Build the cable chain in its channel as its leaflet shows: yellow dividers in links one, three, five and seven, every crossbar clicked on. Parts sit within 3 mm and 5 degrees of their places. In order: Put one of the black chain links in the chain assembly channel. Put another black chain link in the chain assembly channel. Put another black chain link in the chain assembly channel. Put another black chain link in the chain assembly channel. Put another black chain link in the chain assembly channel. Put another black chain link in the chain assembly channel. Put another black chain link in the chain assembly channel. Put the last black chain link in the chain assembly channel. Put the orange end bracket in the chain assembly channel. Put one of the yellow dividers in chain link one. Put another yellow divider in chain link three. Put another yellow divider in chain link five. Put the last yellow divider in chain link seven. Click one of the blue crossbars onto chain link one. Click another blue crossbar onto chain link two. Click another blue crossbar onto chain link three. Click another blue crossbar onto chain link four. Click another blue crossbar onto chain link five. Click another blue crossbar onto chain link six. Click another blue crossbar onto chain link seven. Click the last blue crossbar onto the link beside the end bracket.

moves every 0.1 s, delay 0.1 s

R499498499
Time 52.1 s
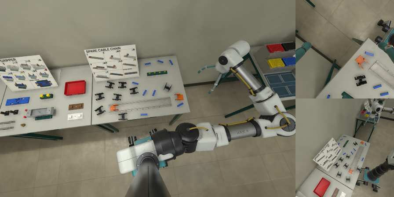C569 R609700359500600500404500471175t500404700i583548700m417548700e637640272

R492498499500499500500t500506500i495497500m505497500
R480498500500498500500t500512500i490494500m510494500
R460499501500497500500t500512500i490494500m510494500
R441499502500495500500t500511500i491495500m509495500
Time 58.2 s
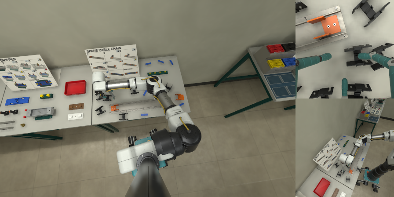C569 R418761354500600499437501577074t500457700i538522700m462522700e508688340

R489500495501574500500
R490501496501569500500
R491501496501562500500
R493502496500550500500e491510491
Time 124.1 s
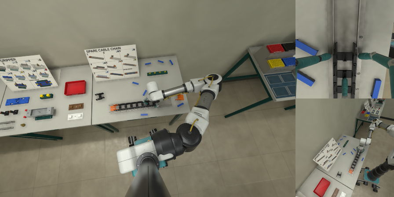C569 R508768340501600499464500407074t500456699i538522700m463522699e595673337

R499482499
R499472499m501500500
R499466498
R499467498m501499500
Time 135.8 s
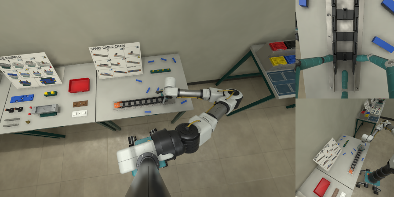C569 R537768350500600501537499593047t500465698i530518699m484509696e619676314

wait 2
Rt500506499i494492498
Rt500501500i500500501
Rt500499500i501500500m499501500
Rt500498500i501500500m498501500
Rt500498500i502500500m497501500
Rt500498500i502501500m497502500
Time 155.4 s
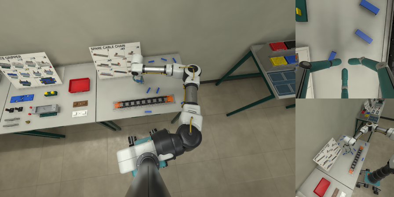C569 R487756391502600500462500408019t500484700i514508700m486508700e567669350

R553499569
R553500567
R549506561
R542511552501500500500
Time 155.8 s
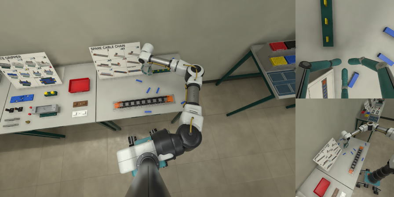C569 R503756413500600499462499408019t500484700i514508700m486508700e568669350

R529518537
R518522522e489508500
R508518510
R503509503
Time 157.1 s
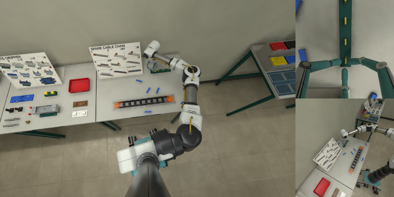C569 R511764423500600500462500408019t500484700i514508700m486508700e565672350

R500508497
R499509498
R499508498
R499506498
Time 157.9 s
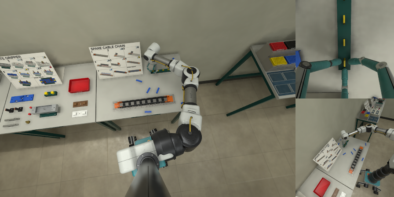C569 R511768422500600500462500408019t500484700i514508699m487508700e564674349

Rt500506498i493496498m508496497
Rt500502500i499499500m502499500
Rt500501500i499499500m502499500
Rt500505499i494497498m506496498
Rt500501500i499499500m501499500
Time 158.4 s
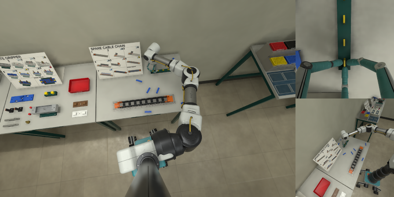C569 R511768422500600500462500408010t500488699i510506699m491505699e564674349

Rt500503499i495497498m505497498
Rt500505499i493496498m507496498
Rt500504499i495497498m505497498
Rt500504499
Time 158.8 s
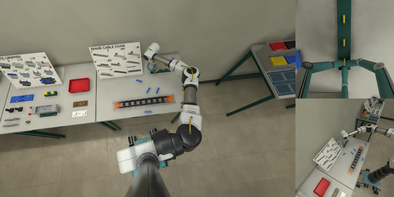C569 R511768422500600500462500408001t500491698i506504698m495503698e564674349

Ri495497499
Rm504497499
Ri495497498m505497498
hold
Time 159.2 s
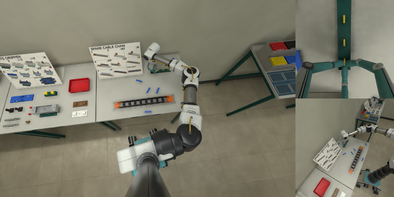C569 R511768422500600500462500408001t500491698i506504698m495503698e564674349

R500494499i495496498
R500486499t500505499
R499475499i494496498m506497498
R499465498t500505498i494496497
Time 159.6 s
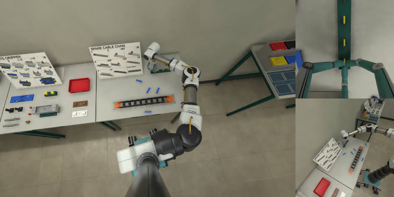C569 R511765422500600500462500408001t500492699i506503698m496503698e565673349

R499462498i493496497
R499465498t500505498
R500473499m506496497
Ri493495497
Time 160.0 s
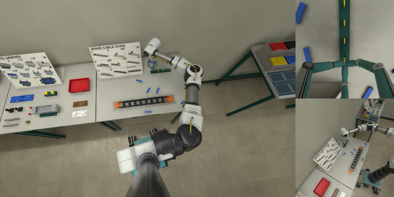C569 R511755422500600500462500408001t500492698i506504698m496503698e567668350

Rm507496497
Rt500506498
Ri492495496
R499498498
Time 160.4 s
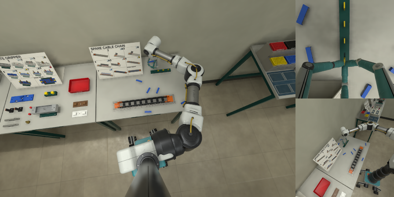C569 R511753422500600500462500408000t500492698i506503698m496502698e567667350

hold
R495498493
R489498485e502499500
R478499471e504498500
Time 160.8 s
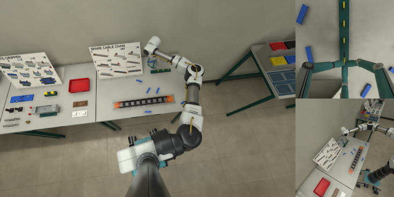C569 R510753421500600500462500408000t500492698i506503698m496502698e568667350

R466499456
R456499443
R450498436500500499500
R447499431
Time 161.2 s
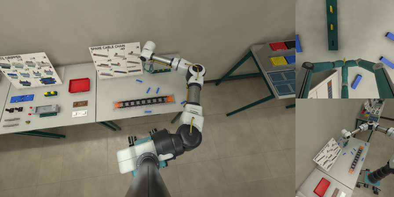C569 R498753406501600501462501408000t500492698i506503698m496502698e570667349

R446499430e488504503
R446499429499500499500e482505504
R446498430e477504505
R446498430e472505505
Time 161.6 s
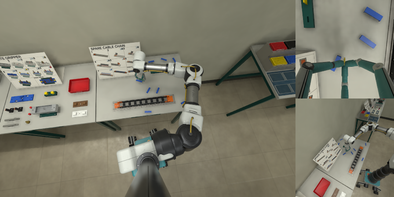C569 R482753385502600501462501408000t500492698i506503698m496502698e565669350

R446499430500500499500
R446499430
R446499429
R446500430
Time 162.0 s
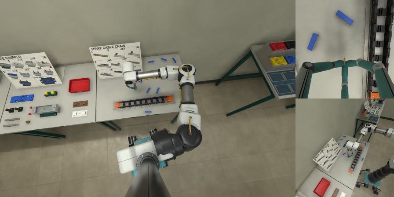C569 R465753363503600501462502408000t500492698i506503698m496502698e553671352

R446501430499500499500
R451508435i493494497
R458517445e454515495
R470525460e467516494
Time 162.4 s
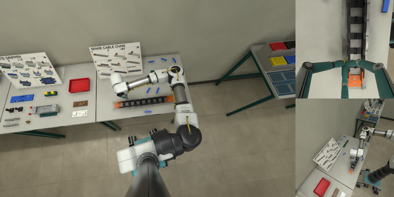C569 R450755343504600500462502408000t500492698i506503698m496502698e538675352

R482529477
R492525489
R498516496
hold
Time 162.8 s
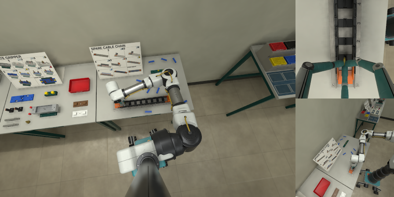C569 R446764337504600500462502408000t500492698i506503698m496502698e533680350

hold
R499500499
R499500499501500500500
hold
hold
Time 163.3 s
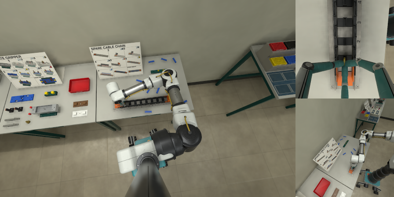C569 R446764337504600500462502408000t500492698i506503698m496502698e533680350

hold
R498500497501500497500
R497501496502500494500
R497501496502500494500
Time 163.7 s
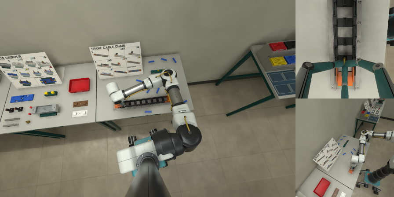C569 R446765337506600501462503408000t500492698i506503698m496502698e531680350

R497501498
R499503498
R500505499
R500506499
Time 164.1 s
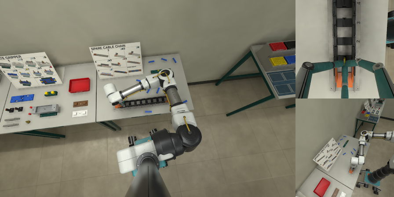C569 R446766337509600502462506408000t500492698i506503698m496502698e529680349

R499506499
R499504499
hold
R500501499
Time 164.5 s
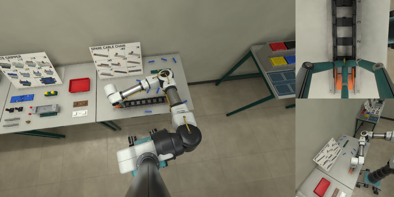C569 R446767337509600502462506408000t500492698i506503698m496502698e528681349

hold
hold
hold
R499499498
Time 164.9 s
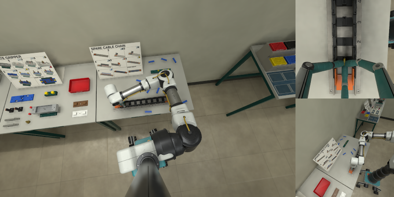C569 R446768337509600502462506408000t500492698i506503698m496502698e529681349

hold
Rm506496498
R498500498
hold
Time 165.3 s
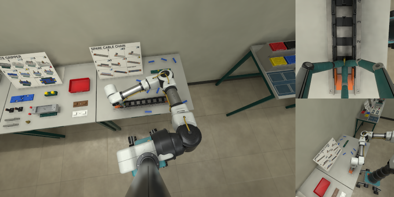C569 R446768337509600502462506408000t500492698i506503698m496502698e528681349

hold
hold
hold
R500497499t500503499i496497498m503498499
R500496499t500501500i500500501m500500501
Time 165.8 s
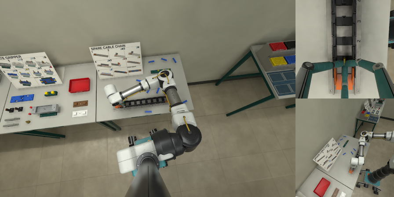C569 R445768337509600502462506408000t500492698i506503698m496502698e528681349

R500495499t500499500i501500500m499500500
Rt500498500i501501500m499501500
Rt500498499i502501499m498501499
R499499499t500498500
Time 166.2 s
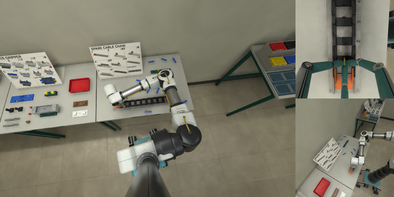C569 R446767337509600502462506408004t500490698i507504698m494503698e528681349

Ri502501500m496502500
Rt500499501i502501501m496503501
R499498498m497502501
R499497498i502501501
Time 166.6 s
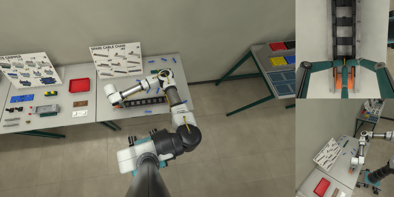C569 R446767337509600502462506408010t500488699i509505698m490506699e528681349

R500496498i502502501
R500496499i502502501
hold
hold
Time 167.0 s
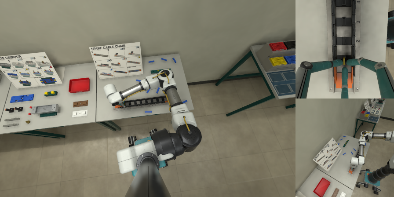C569 R446766337509600502462506408012t500488699i511506699m490506699e528680349

R499498499t500499500m499501500
Rm498501500
Rt500498500i501500500
hold
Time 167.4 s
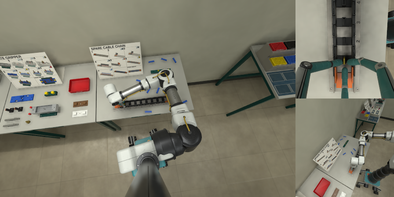C569 R446766337509600502462506408014t500486699i511507699m488507699e528680349

hold
hold
Ri500501500
R500500500
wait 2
R500499499
hold
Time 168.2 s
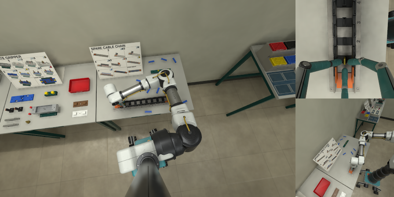C569 R446766337509600502462506408016t500485699i512507699m488507699e528680349

hold
R500488500
R504477504t500499500i502501500m498501500
R517470518
R532472533500500501500i501500500
R545480548
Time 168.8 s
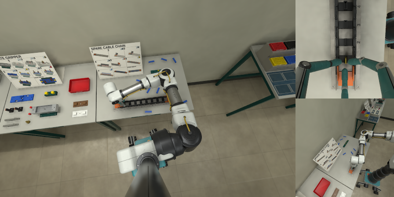C569 R449760340509600503462506408019t500485699i514508699m486508699e534676351

R552488557499500502500
R556494561499500502500e560487502
R557497563
R558498563500500502500
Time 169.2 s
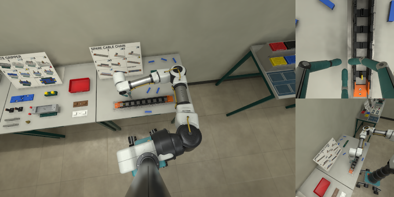C569 R464756357507600502462504408019t500485699i514508699m486508699e552672352

R558499562
R558499563500500502500
R558499563
R558499563500500502500e535493492
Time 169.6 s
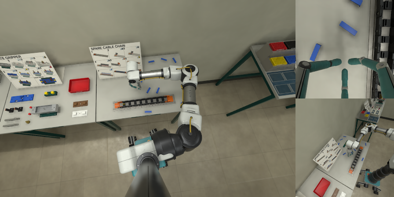C569 R482756378505600501462503408019t500485699i514508699m486508699e567670350

R558499563e528493493
R558498563500500502500e523493494
R558498563
R558499563500500502500
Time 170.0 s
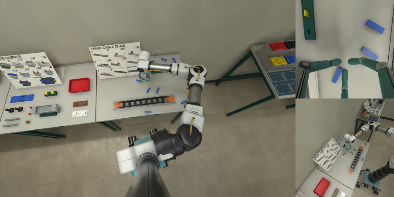C569 R499756398503600500462501408019t500485699i514508699m486508699e574668348

R557501561
R552506556
R545512547501500501500
R531518532501500501500
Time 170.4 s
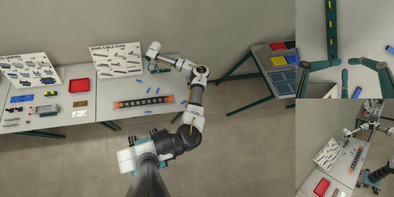C569 R517757417501600499462500408019t500485699i514508699m486508699e574668348

R518521519
R508517508e492507501
hold
hold
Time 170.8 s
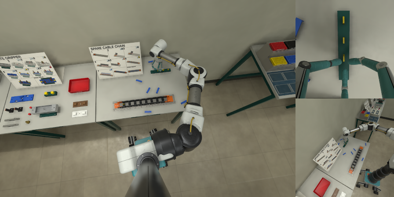C569 R523763424500600499462499408019t500485699i514508699m486508699e572671348

hold
R499499498
hold
hold
hold
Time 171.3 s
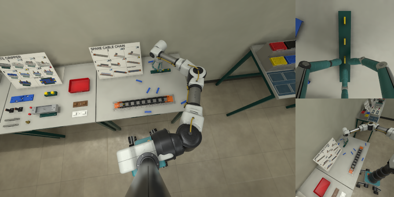C569 R523764424500600500462500408019t500485699i514508699m486508699e572671348

hold
R499498498
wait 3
R500502498
R500506498
R500509498
R500509499
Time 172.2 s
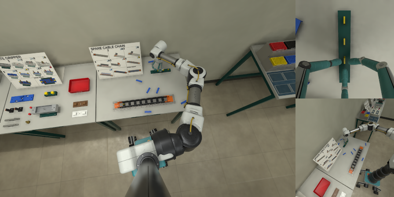C569 R523766424500600500462500408019t500485699i514508699m486508699e572672348

R500508499
R499506498t500502500i498499500m501499500
R499503498t500501500m502499500
Rt500505499i493496498m507496498
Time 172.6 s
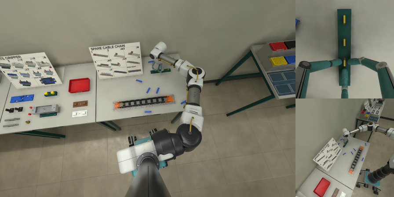C569 R523768424500600500462500408016t500486699i512507699m487507699e571673348

Rt500502500i499499500m502499500
Rt500503499i496498499m503498499
Rt500499501i502501501m499501501
Rt500501500i497499500m502499500
Rt500499501i500500501m499501501
Rt500504501i497498501m502499501
Ri497498501m502498501
Rt500505500i496497500m504498500
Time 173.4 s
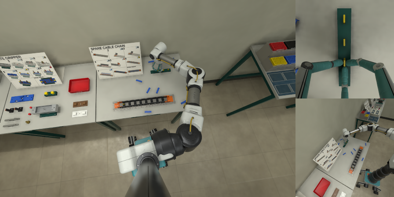C569 R523769424500600500462500408006t500490700i507504700m491505699e571673348

Rt500501500i500500499m504497500
Rt500503499i496498498m503499499
Rt500508497i491494496m507496497
Rt500509497i489493496m508495496
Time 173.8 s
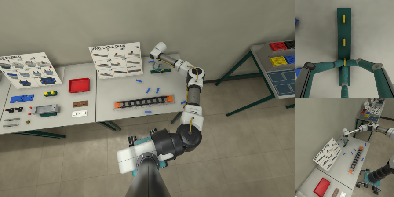C569 R523769424500600500462500408003t500492700i506504700m494504700e571673348

hold
hold
hold
R499496498m507496497
R499486498
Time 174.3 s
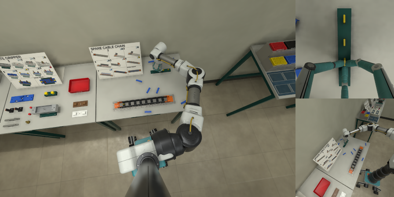C569 R523769424500600500462500408001t500493700i506504700m494503699e571673348

R498474496
R490463483
R480460467
R468467449500500499500e521485495
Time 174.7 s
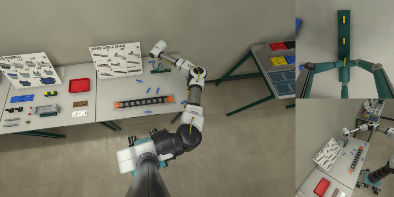C569 R522761422500600500462500408001t500493700i505504700m494503699e575669347

R460478437e516490496
R455490428t500508497i490492496m508495497e512496496
R453495426499500499500t500509496i489491495m510494496e505501498
R452498424499500499500t500510496i488490494m511494495e499504500
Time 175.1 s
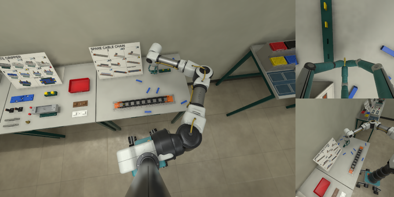C569 R510755403501600501462501408001t500493700i505504700m494503699e580667346

R452499424e494504502
R452499424499500499500
R452499424
R452499424500500499500
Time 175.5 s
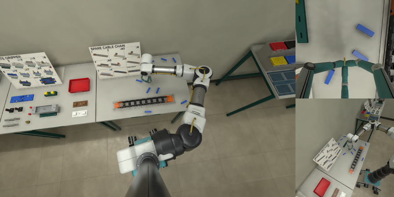C569 R495754380502600501462501408000t500493699i505504700m495503699e577668347

R452499425500500499500
R452500425
R454502427499500499500
R459509434
